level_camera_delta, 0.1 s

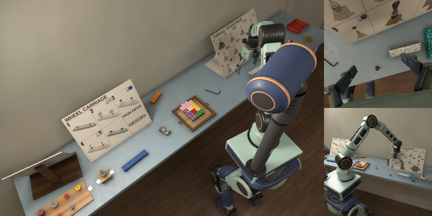R 427 1129 1129, -1 100 1, 83 0 55, 138. Base. Camera 1217, -8 79 60, 99 10 0

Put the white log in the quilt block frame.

R550505527500501499500 B500500500
